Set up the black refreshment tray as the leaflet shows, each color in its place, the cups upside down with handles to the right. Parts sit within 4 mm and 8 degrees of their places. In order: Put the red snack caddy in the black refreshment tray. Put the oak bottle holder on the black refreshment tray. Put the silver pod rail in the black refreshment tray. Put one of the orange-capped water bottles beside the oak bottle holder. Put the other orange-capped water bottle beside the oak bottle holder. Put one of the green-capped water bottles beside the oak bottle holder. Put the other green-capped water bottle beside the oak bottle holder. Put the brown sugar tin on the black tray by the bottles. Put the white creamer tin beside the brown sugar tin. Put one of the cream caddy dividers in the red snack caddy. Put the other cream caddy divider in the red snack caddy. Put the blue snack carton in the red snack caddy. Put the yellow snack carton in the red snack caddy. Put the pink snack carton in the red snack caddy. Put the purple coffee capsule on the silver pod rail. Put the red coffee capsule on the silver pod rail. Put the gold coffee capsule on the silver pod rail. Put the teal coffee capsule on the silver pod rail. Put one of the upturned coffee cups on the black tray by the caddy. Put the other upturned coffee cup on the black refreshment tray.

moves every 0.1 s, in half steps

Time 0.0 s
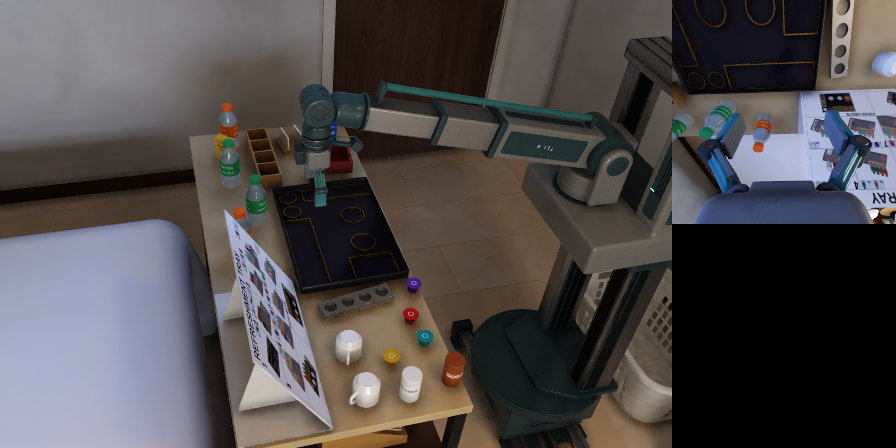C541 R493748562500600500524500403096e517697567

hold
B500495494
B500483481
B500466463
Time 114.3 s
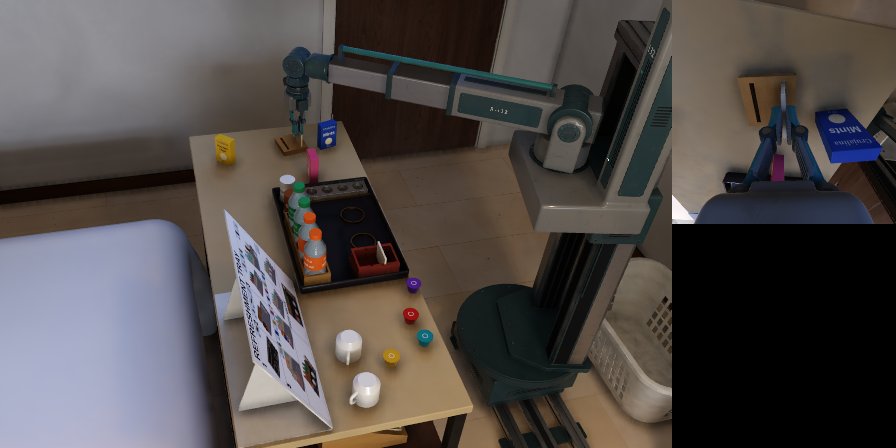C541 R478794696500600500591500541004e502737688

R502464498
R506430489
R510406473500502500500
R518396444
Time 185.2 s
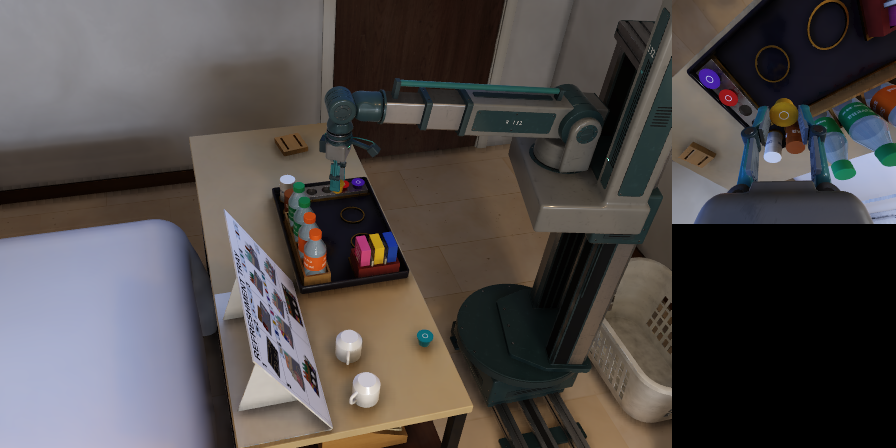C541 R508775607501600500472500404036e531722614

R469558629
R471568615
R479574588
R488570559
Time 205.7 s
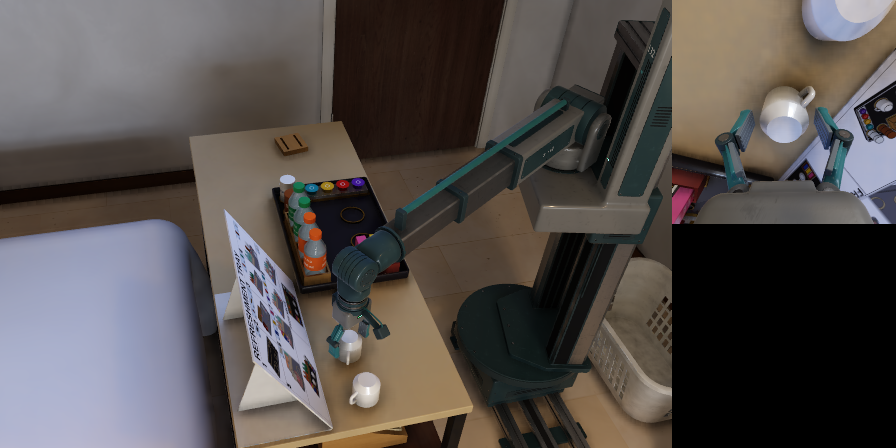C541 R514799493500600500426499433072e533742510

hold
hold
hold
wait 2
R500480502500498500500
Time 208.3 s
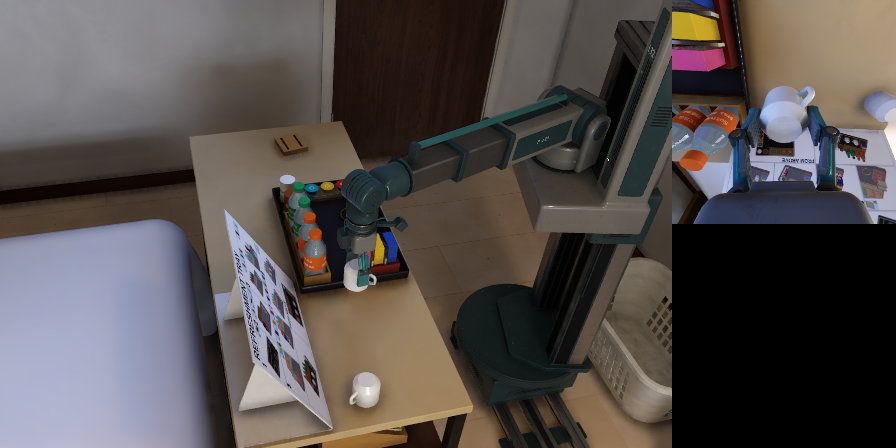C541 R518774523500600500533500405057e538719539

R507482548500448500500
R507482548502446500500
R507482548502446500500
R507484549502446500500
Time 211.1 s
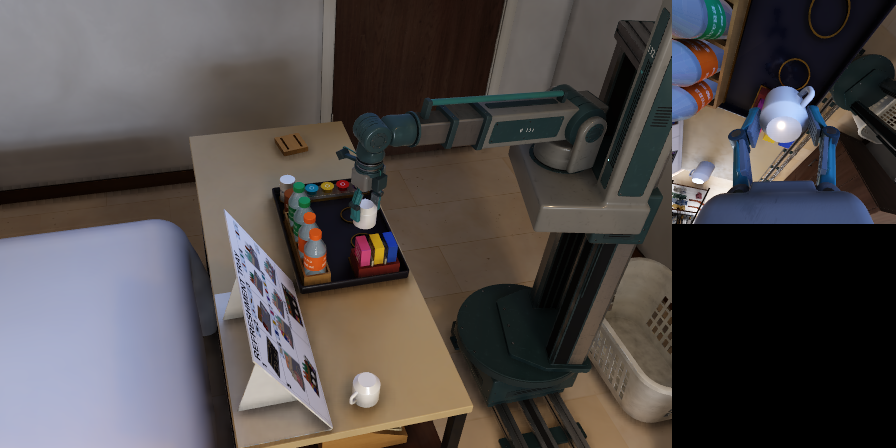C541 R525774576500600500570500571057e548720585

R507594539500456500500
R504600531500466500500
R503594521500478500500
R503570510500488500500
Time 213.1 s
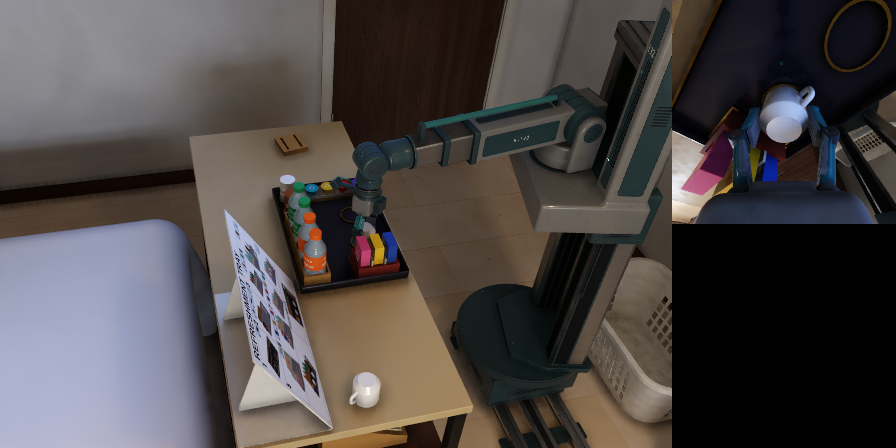C541 R526797582500600500551500586057e549740591

hold
hold
hold
R500502500500500500514
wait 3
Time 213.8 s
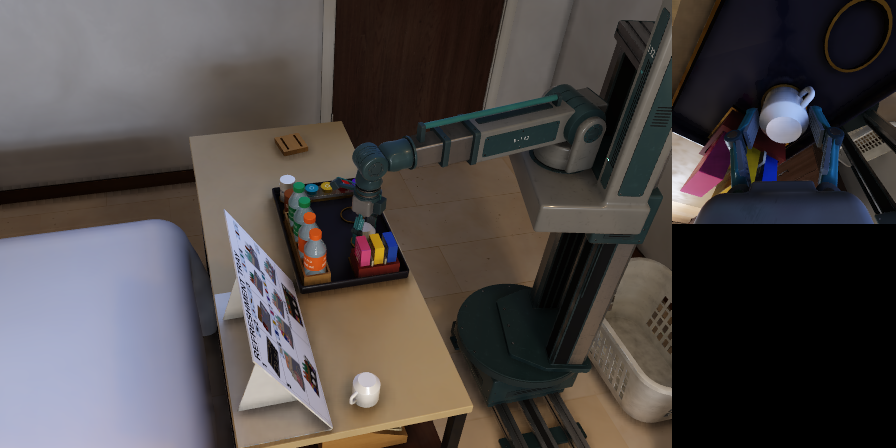C541 R526798582500600500551500586069e549740591

hold
hold
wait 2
R500480500
R500458500500500500506
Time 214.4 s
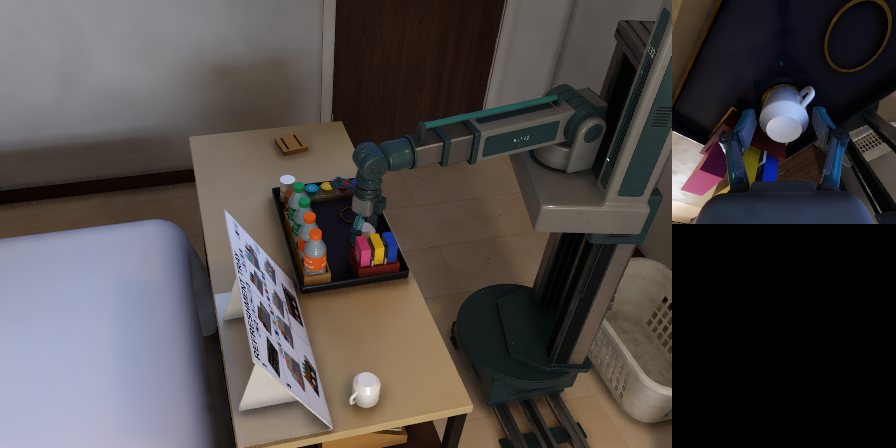C541 R526796582500600500551500586071e549740591

R499424494
R499400482500498500500
R499396449500494500500
R498404417500490500500
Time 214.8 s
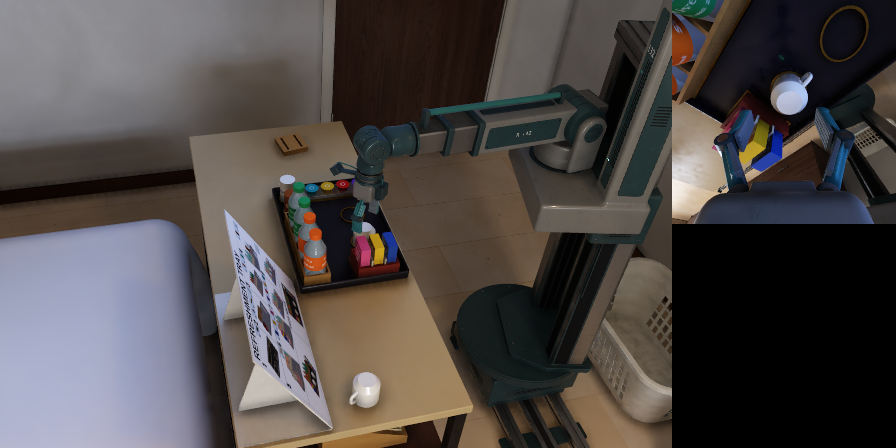C541 R526782578500600500550500587077e549729589

R498428387500486500500
R497448368500482500500
R496470358500482498500
R495482352500482498500
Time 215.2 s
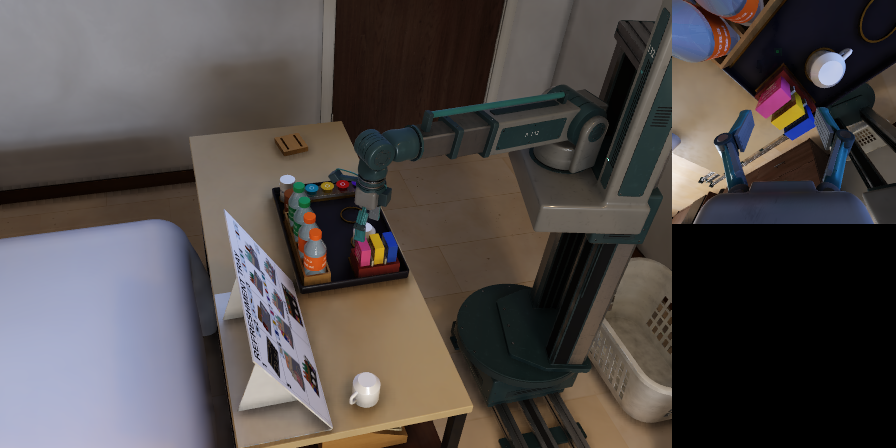C541 R525774561500600500543500590077e547721573

R495494350498482498500
R495500350498480500500
R497504350498480500500
R497508352498480500500
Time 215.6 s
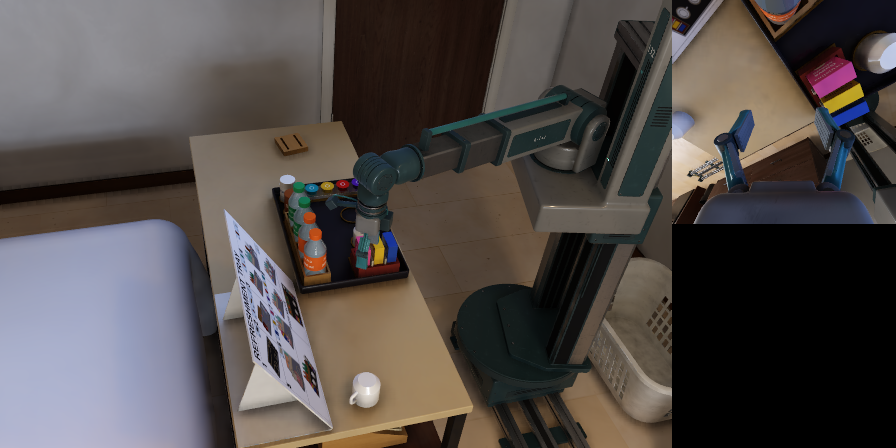C541 R525774535500600500532500595077e545720552

R495512352500482500500
R495514352500482500500
R495514352500482500500
R497516352498482500500
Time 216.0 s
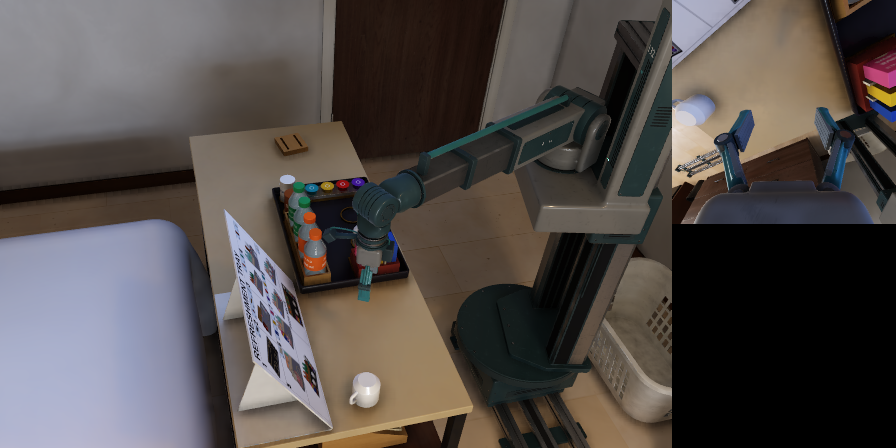C541 R524776512500600501523499597077e543721531

R497516352498482500500
R497516352498482500500
R495516350498480500500
R497518352498480500500
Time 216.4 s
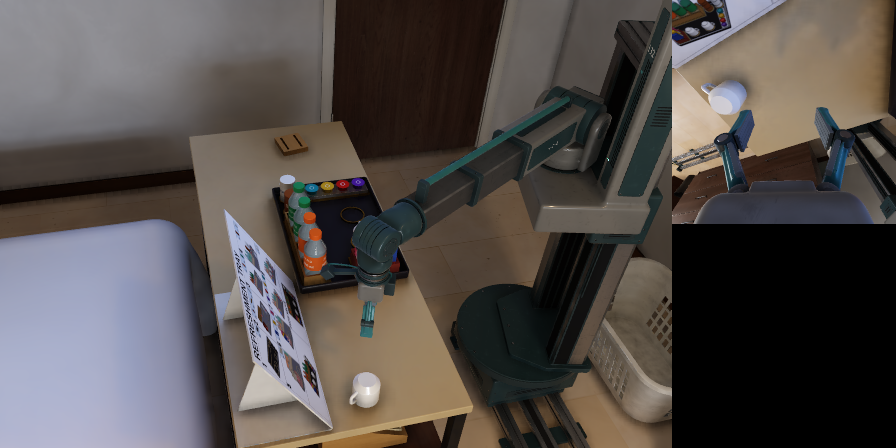C541 R523778489500600500513500599077e541723510

R496524356500482500500
R497532364500482500500
R496542386500486500500
R496548413498488500500
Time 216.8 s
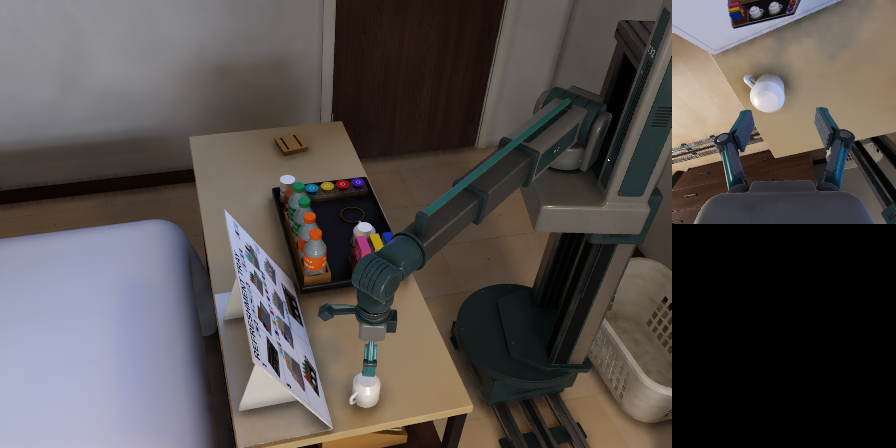C541 R523784469500600501504499600077e539727490

R497542447
R500532472
hold
hold
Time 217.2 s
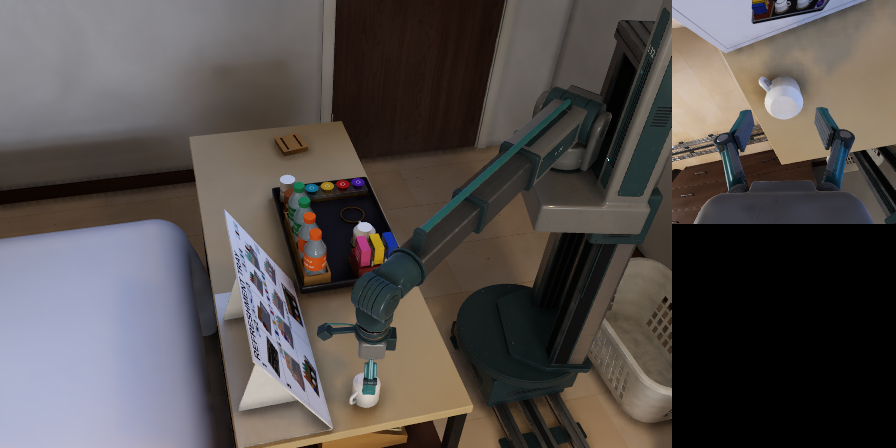C541 R523788464501600500502500600077e538732483

hold
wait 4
R500508500500500502500
R500518500
R500536500
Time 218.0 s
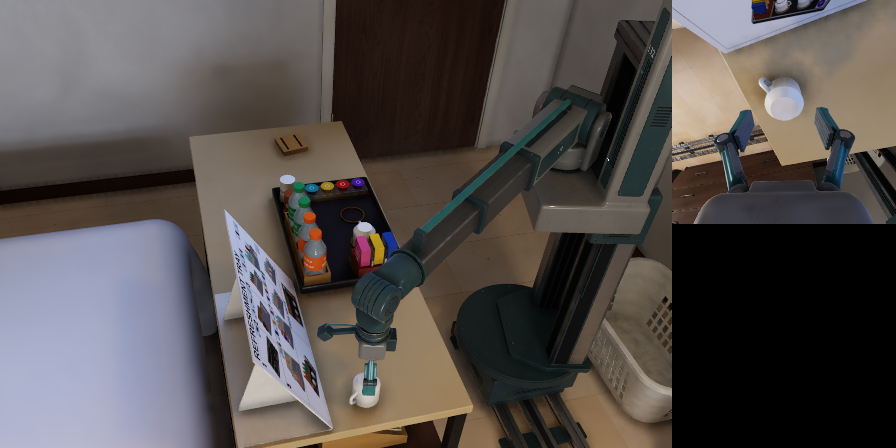C541 R523789464500600500502500600077e539733484

R500548500
R498552500
R500546500
R500534500
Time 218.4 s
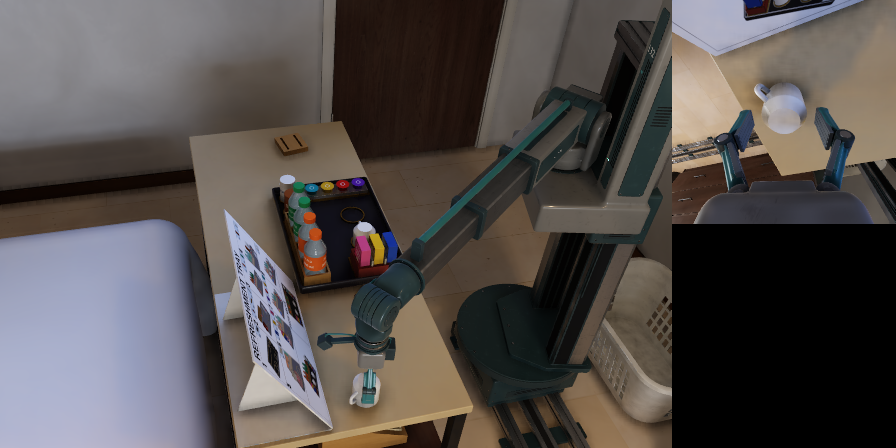C541 R523797464500600500502500600077e539740484

R500520500
R500512500
hold
hold
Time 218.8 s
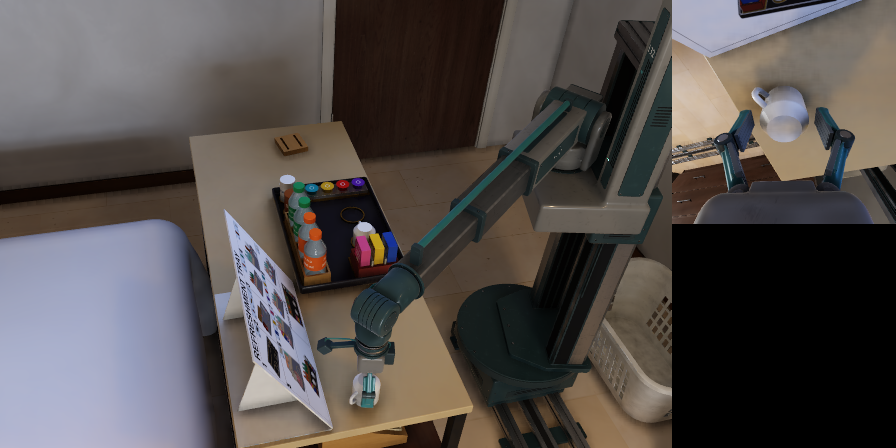C541 R523799464500600500502500600077e539742484

R500500500500502500474
hold
hold
hold
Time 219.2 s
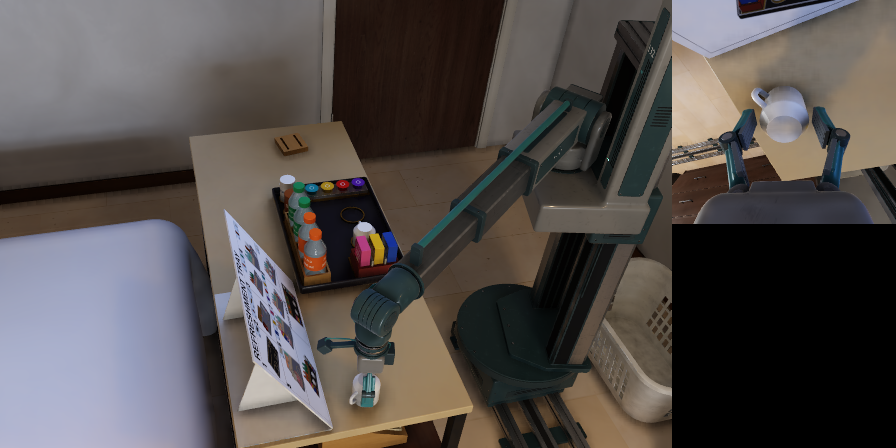C541 R523799464500600500503500600066e539742484

hold
hold
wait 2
R500482502
R499460510500502500500
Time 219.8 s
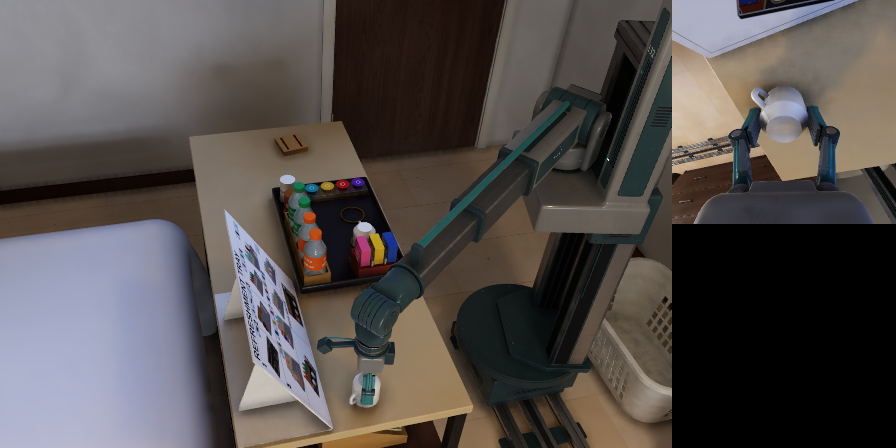C541 R523799464500600500503500600057e539742484

R499430532500512500500
R499410561500524500500
R499406589500538500500
R499418609500546498500
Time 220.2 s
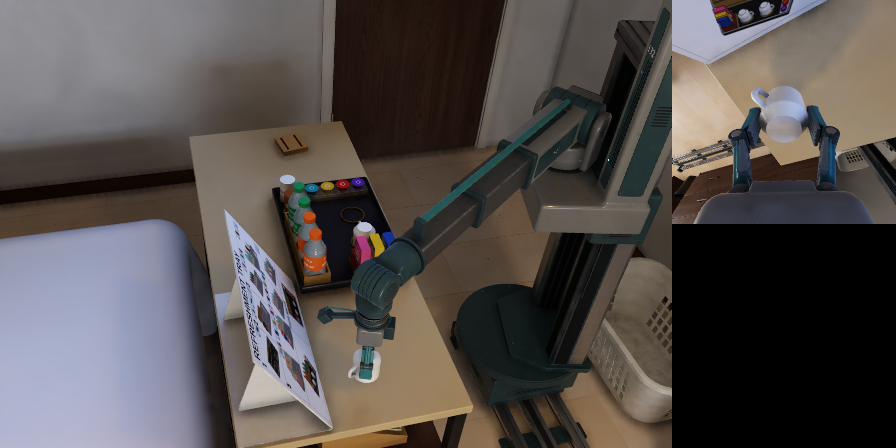C541 R523786473500600499515501599057e539731490

R499434621500550498500
R498448627502552498500
R498458629502552500500
R498464629502554500500
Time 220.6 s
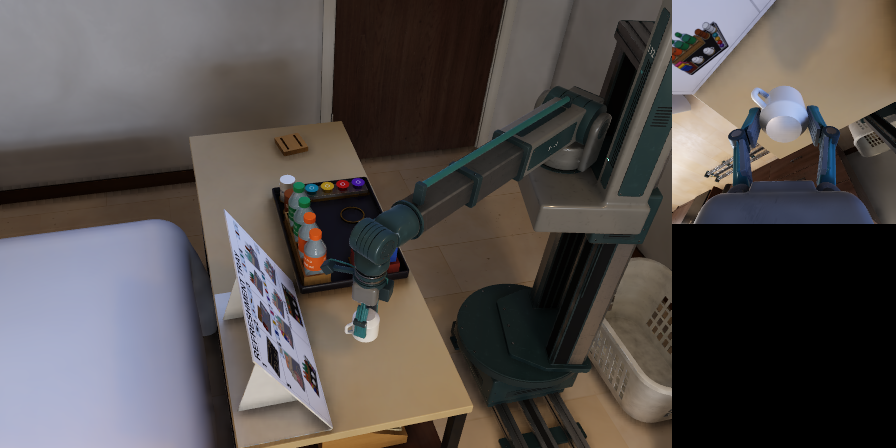C541 R522777493500600500542500591057e539723508

R498470629500554500500
R498474629500554500500
R498478629500552500500
R498482627502552500500
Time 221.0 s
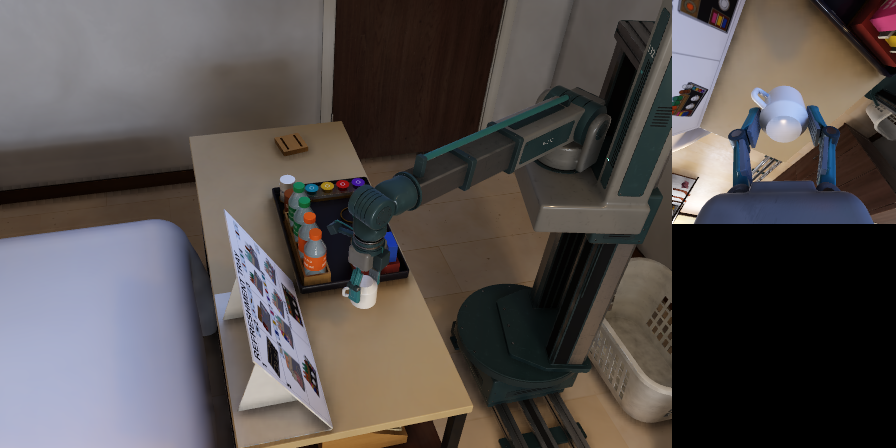C541 R522773513500600499566500575057e540720527

R496482629502554500500
R498484627502554500500
R498484629500554500500
R498486629500554500500
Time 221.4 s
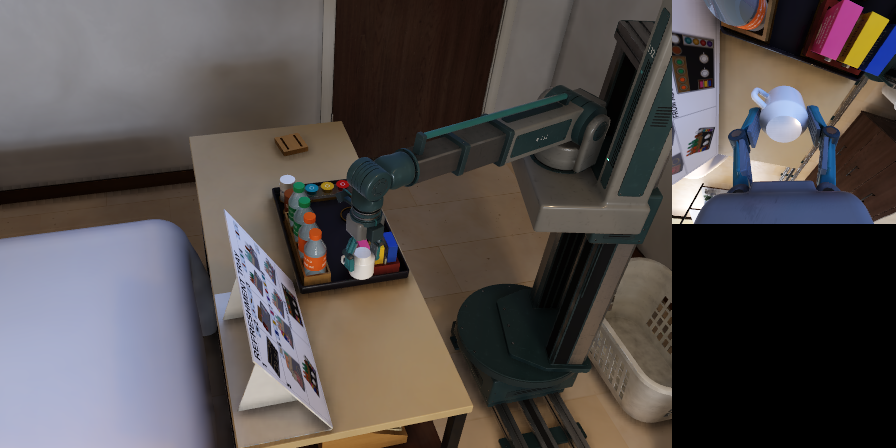C541 R521771532500600500585500553057e541718545

R498488629500552500500
R498490629502552500500
R498494627502552500500
R498496629502554500500
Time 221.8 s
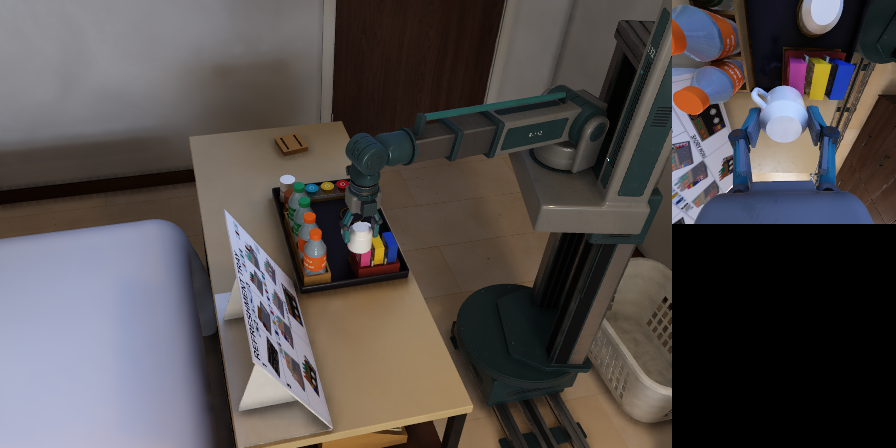C541 R520770550500600500595500531057e542716563

R498498629500554500500
R498502629500554500500
R498506627500554500500
R498510627502552500500
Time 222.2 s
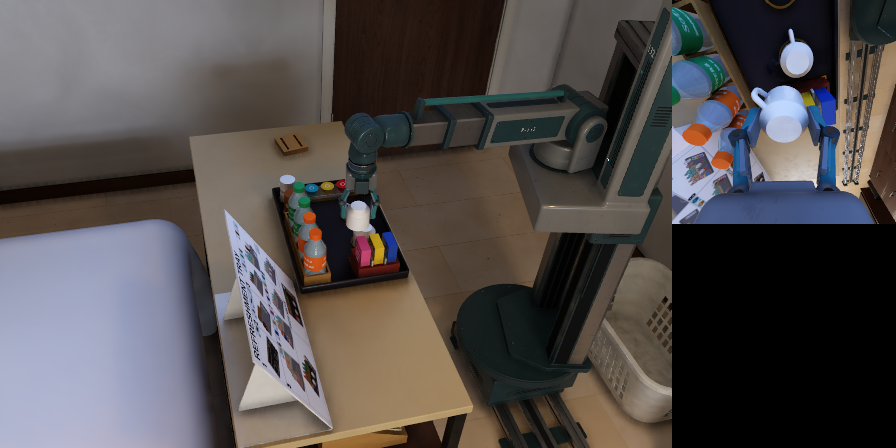C541 R520770570500600499600500502057e542717580

R498518627502552500500
R498526629502552500500
R498538629500554500500
R498550627500552500500
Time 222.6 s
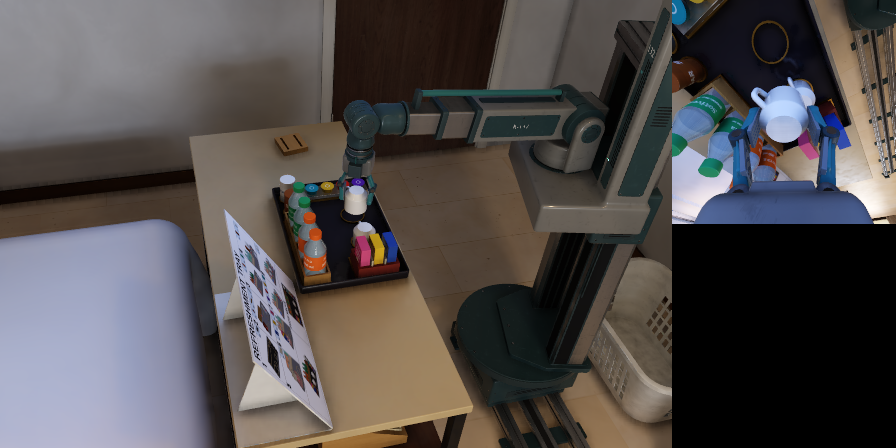C541 R519774592500600499595500470057e543720597

R498572615500548500500
R500588599502542500500
R500594573502530500500
R499586546502520500500
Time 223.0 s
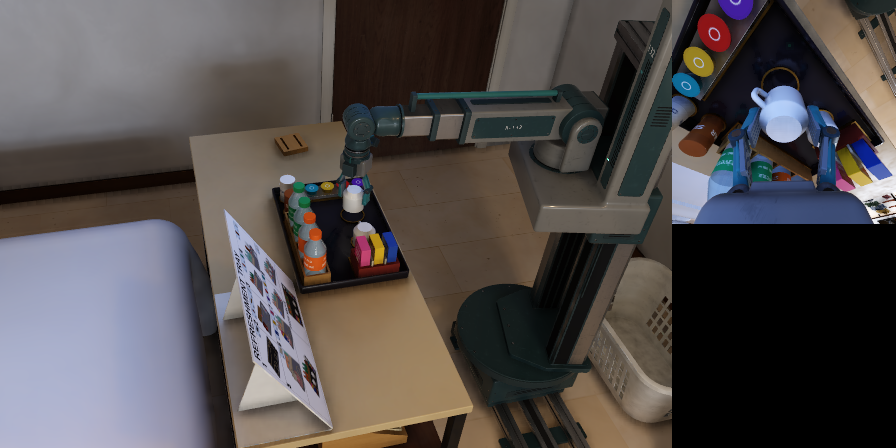C541 R519788607500600500587500450057e543730611

R501564524
R501540510
hold
R500508502
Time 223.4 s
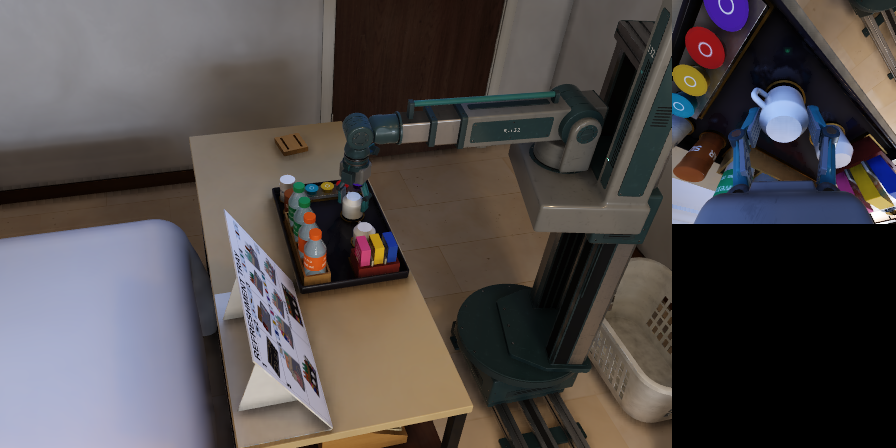C541 R519794609500600500585500448057e544737613

hold
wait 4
R502502500
R502506500
R502512500
